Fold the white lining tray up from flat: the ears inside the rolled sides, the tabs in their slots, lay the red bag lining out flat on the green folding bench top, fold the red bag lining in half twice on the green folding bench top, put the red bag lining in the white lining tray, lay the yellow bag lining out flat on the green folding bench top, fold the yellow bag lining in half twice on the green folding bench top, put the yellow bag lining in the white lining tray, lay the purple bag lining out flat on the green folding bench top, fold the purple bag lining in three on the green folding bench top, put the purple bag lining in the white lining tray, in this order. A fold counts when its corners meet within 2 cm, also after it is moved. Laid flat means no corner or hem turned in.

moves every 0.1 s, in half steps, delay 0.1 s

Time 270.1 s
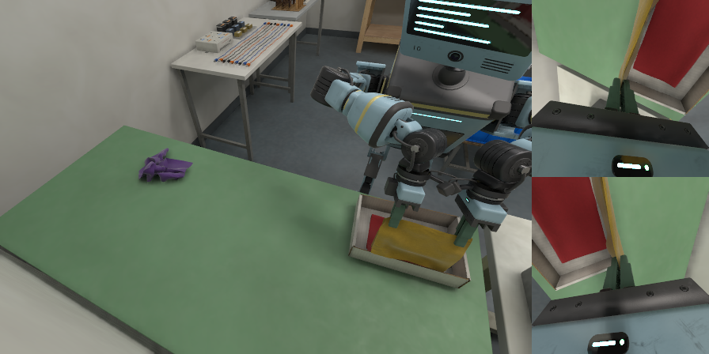C547 R577644335488593465469463412003e544588420 L610642322487593465531537588004e693586355

R509550530496500501500 L512548530497500500500
R516542546 L516542546496500501500
R518542554496500501500 L518544554
R521546554e483500516 L520546556499500501500
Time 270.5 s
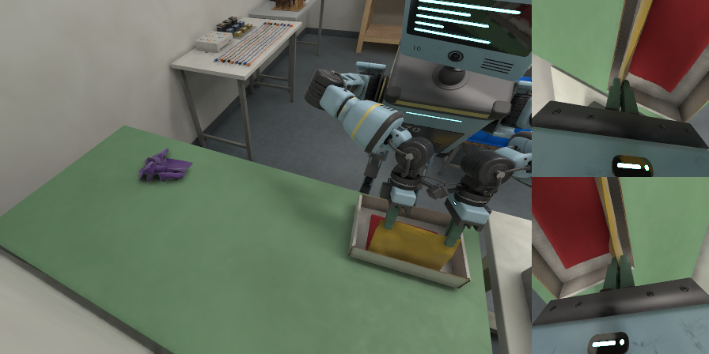C547 R580654344487592462469460414003e539590423 L613652331487592463531540586004e696588354

R520552553497500503500e487500512 L521550554497500503500e510500499
R518552551497500503500 L520552553496500501500
R518552551496500501500 L518552554496500501500
R518552549496500501500 L518552551496500501500
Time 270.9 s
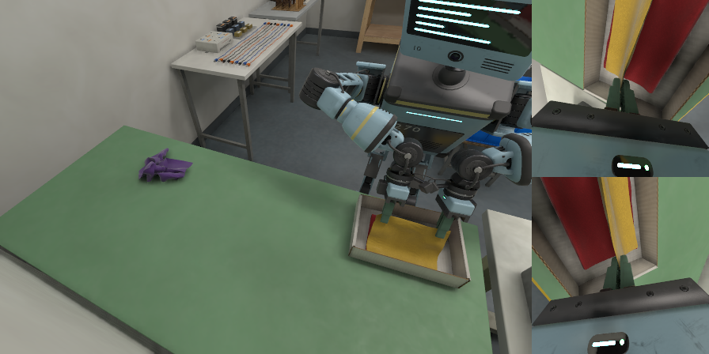C547 R584665355486590460470457415003e536591425 L617664342485590460530543585004e697589353

R517550547496500501500 L517550547496500501500
R514546539496500501517 L513546540496500501516
R509538527 L509536530
R507528519e504506493 L507526519e493506498
